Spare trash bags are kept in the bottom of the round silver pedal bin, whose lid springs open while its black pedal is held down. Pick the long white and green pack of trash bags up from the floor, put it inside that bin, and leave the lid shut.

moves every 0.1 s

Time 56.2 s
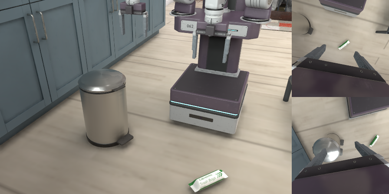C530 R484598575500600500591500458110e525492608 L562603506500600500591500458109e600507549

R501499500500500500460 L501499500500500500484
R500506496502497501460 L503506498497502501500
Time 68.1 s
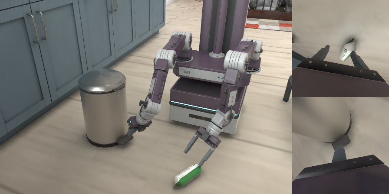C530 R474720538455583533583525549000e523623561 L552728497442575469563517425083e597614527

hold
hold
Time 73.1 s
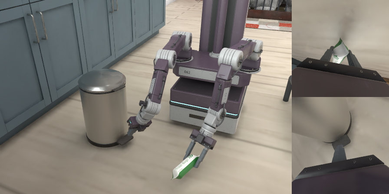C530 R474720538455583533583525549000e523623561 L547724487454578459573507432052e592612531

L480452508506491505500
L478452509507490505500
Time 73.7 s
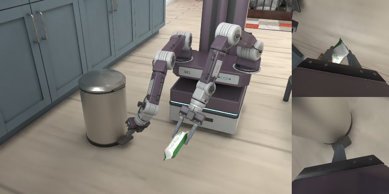C530 R471724541456583533583525549000e521624562 L533694494455581461585524453052e589588544

R490515510 L476453512507489506500
R493514506 L477454513507490506500
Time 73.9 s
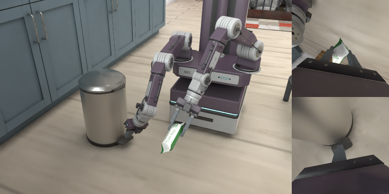C530 R469727543456583533583525549000e520627562 L528684496455581462587530462052e590582548

R496512503 L477455514507490506500
R499510501 L475456517508490507500
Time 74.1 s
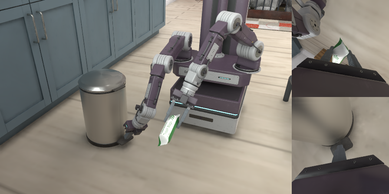C530 R469730543456583533583525549000e519630563 L524675499455582463589536471052e591577552

R500509501 L474456519509490507500
R500509500 L473457521510491508500
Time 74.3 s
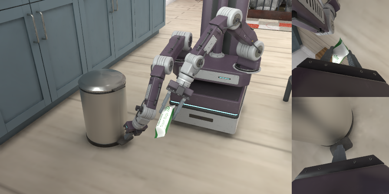C530 R469731543455583534583525549000e519632563 L518666504454582466589542481052e592574556

R500513500 L472459522510491508500
R500515500 L471462524510491508500
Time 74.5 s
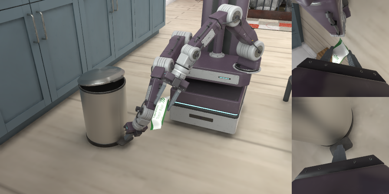C530 R469732543455583534583525549000e519634563 L512657509452582469587548490052e592571559

R500516500 L470463526511491508500
R500516500 L469465528512492509500
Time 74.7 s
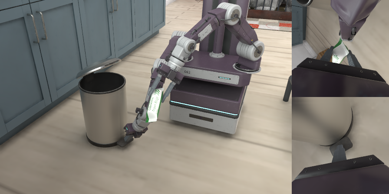C530 R469734543455583534583525549000e520636564 L506650514449582473585553501052e592570562

R500515500 L468468530512492509500
R500513500 L468471531511492508500
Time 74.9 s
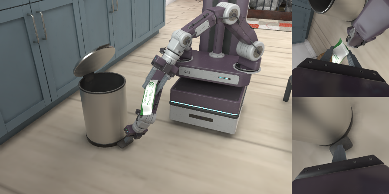C530 R468737543455583534583525549000e520639564 L499643521446581477581557512052e591570564

R500511500 L470474531511493508500
R500508500 L474478528510494508500
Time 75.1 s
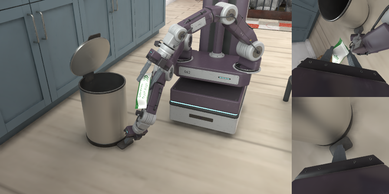C530 R468738543455583534583525549000e520641565 L493638528443580481577560521052e589570567

L479483523508495506500
R501504499 L488490514504497504500
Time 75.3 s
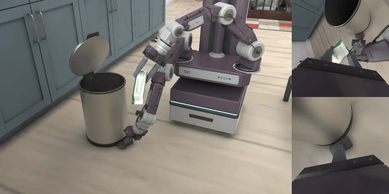C530 R468738543455583534583525549000e520642565 L489635532441579483574561527052e588571568

L495495505
hold
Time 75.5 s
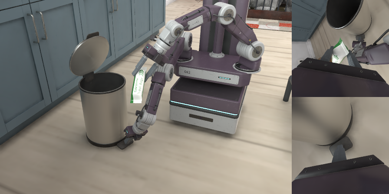C530 R468738543455583534583525549000e520642565 L489635533440578483573562527052e588571568

hold
L493494508503498502500
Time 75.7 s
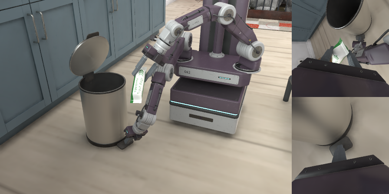C530 R468738543455583534583525549000e520642565 L488635533440578483573562528052e588571568

L484488518506496504500
L477483525508495506500
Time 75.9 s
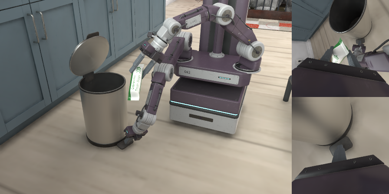C530 R468738543455583534583525549000e520642565 L484632538438577486570563534052e586572569

L474481529509494507500
L470479534511493509500
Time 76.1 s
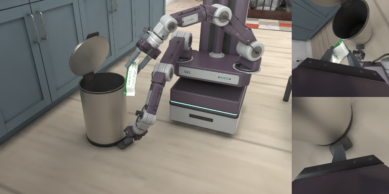C530 R468738543455583534583525549000e520642565 L478628544435575488565563542052e584573571

L468479537513492510500
L468480537514492510500
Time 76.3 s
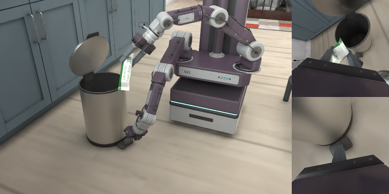C530 R468738543455583534583525549000e520642565 L471624553431571492558562553052e581576574

L469484535515492509500
L470489532515492509500
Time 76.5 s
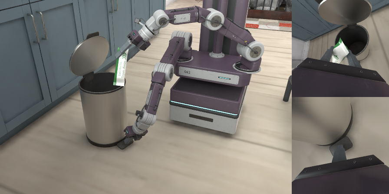C530 R468738543455583534583525549000e520642565 L465621560427568495550559563052e578579576

L472495529515491508500
L475504525515491507500
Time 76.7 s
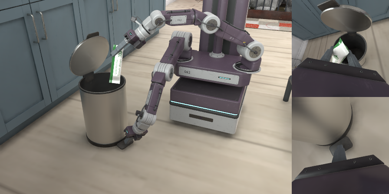C530 R468738543455583534583525549000e520642565 L459621566424565498543553573052e574584578

L477512521515490506500
L481519516515489504500
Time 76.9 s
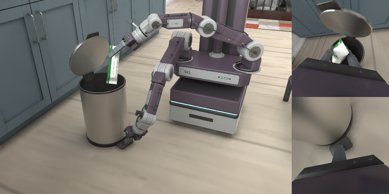C530 R468738543455583534583525549000e520642565 L455624571422562499535546582052e571589579

L485526511515489502500
L490534505514489501500
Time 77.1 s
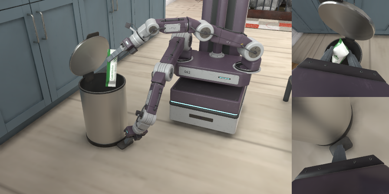C530 R468738543455583534583525549000e520642565 L452631573421562500528536589052e569594580

L495540500514489499500
L500542496513488497500
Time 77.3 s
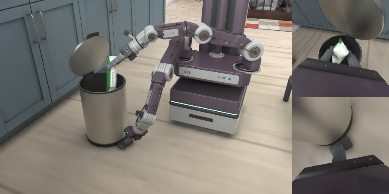C530 R468738543455583534583525549000e520642565 L451640572422563500521526594052e567597580

L503541494512488496500
L505536494510490496500
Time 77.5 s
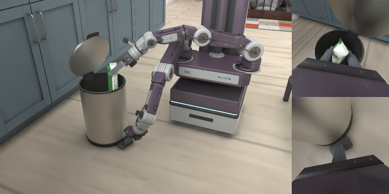C530 R468738543455583534583525549000e520642565 L452649571424565499513517598052e566600580

L505530494509492497500
L505523496507494498500
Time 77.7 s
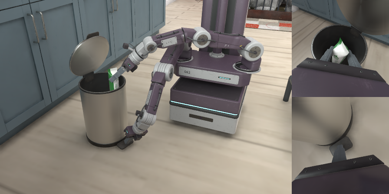C530 R468738543455583534583525549000e520642565 L452655570426567499508510599052e566602579

L505516497505495498500
L504508498
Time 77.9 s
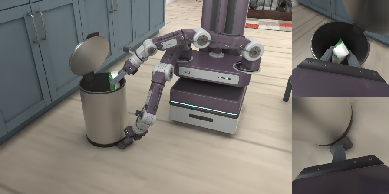C530 R468738543455583534583525549000e520642565 L453658570427568499505507600052e566603579

hold
hold
hold
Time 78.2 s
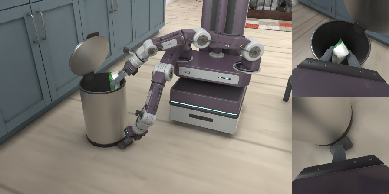C530 R468738543455583534583525549000e520642565 L454659569427568498505507600052e566603579

L500499501500500500520
hold
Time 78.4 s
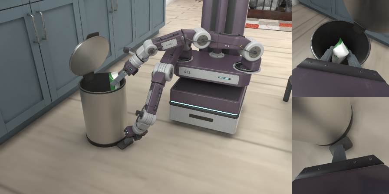C530 R468738543455583534583525549000e520642565 L454659570427568498505507600052e566603579

L500499500
hold
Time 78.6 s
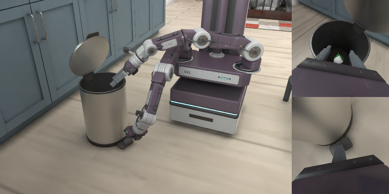C530 R468738543455583534583525549000e520642565 L453659570427568498505507600072e566603579

L501498499
L507488496500500499500
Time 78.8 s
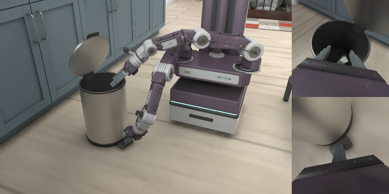C530 R468738543455583534583525549000e520642565 L454658569427568498505507600072e566603579

L515477492500500498500
L522468488500500497500
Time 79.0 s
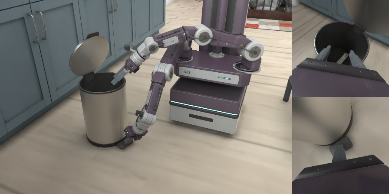C530 R468738543455583534583525549000e520642565 L456654568428569498505507600072e568597578

L528463486500500497500
L532460484500501497500
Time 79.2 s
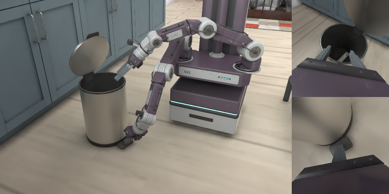C530 R468738543455583534583525549000e520642565 L462646565429570498505507600072e572588577

R501503499 L534460484500501496500
R501499499 L534462485
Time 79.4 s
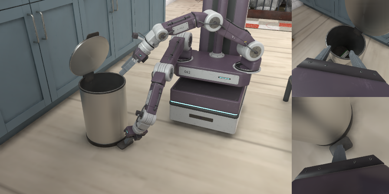C530 R468738543455583534583525549000e520642565 L469637561430572499506507600072e578579576

R501494499 L532466486500500497500
R501488499 L528471489
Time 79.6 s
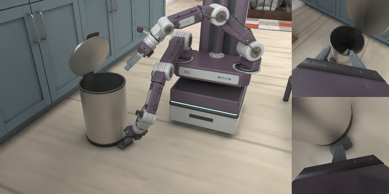C530 R469737543455583534583525549000e520640565 L476630558431573499506507600072e584573575

R500483500 L522478492
R500479500 L513488496
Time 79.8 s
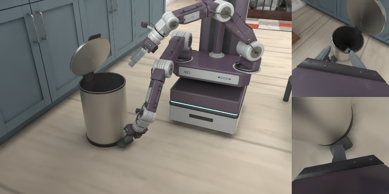C530 R469734543455583533583525549000e519635564 L480625556432573499506507600072e588569575

R503475498 L505496498
R512473489
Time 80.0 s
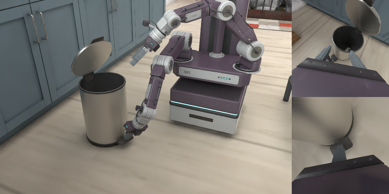C530 R469729543455583533583525549000e519629563 L482624556432573499506507600072e589568575

R522474481501500500540
R528478476501500500540
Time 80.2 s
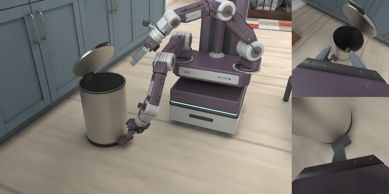C530 R473723539455583533583525550000e523626561 L481624556432573499506507600072e589568574

R529482474500500500540
R526486477500500500540
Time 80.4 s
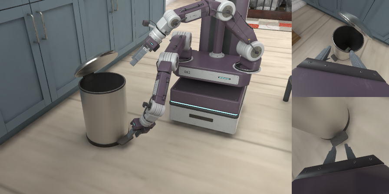C530 R480719533455583533583525550040e527626559 L481624556432573499506507600072e589568575

R520489482500500500526
R511494491
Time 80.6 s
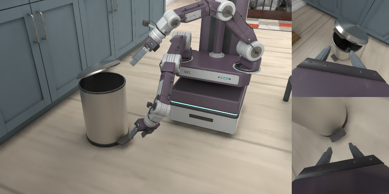C530 R484717529455583533583525550066e530628559 L481624556432573499506507600072e589568575

R504498497
hold
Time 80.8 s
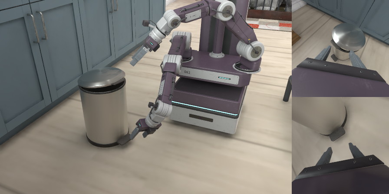C530 R485717528455583533583525550066e531629559 L481624556432573499506507600072e589568574

hold
R500499501
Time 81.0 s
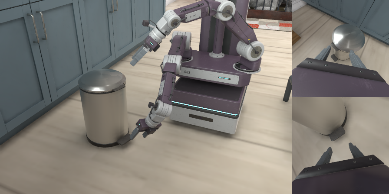C530 R485717528455583533583525550066e531629559 L481624556432573499506507600072e589568575

hold
hold
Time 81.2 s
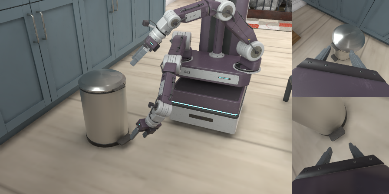C530 R485717528455583533583525550066e531628559 L481624556432573499506507600072e589568575

hold
hold
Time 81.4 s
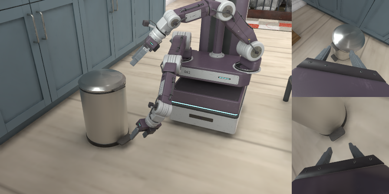C530 R485717528455583533583525550066e531628559 L481624556432573499506507600072e589568575

hold
hold
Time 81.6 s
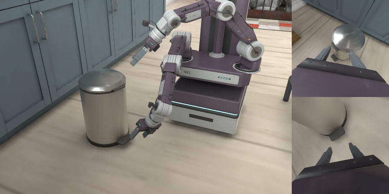C530 R485717528455583533583525550066e531628559 L481624556432573499506507600072e589568575

hold
hold
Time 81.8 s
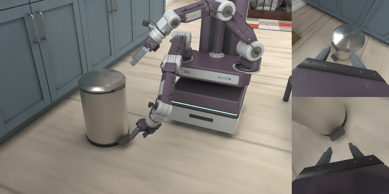C530 R485717528455583533583525550066e531628559 L481624556432573499506507600072e589568574

done
